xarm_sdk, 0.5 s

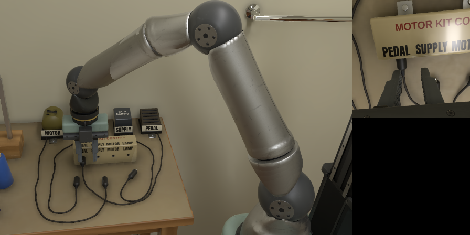R 459 -290 57, 0 0 -100, -100 -1 0, 27. Camera 425 537 701, -20 -82 -53, -98 19 8
arm.set_servo_cartesian([458.5, -290.3, 56.7, 179.8, -0.2, -89.3])
arm.set_gripper_position(211)

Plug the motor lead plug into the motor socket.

arm.set_servo_cartesian([416.7, -248.4, 55.1, 179.7, 0.0, -87.9])
arm.set_gripper_position(234)
